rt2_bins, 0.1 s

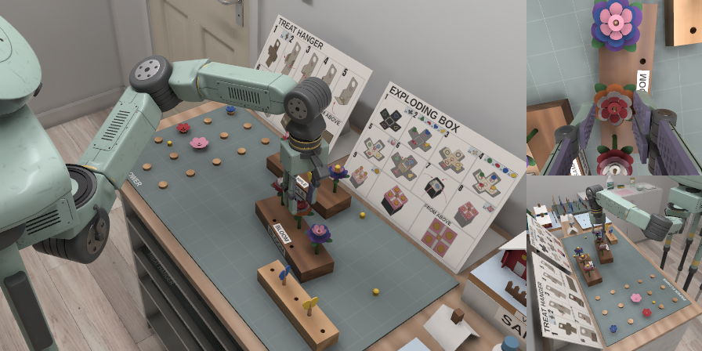R 667 -141 128, 0 0 -100, -98 18 0, 38. Base. Camera 78 -826 955, 44 62 -65, 82 -57 1

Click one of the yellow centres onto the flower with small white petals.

0 128 128 128 128 128 128 174 128 128 128
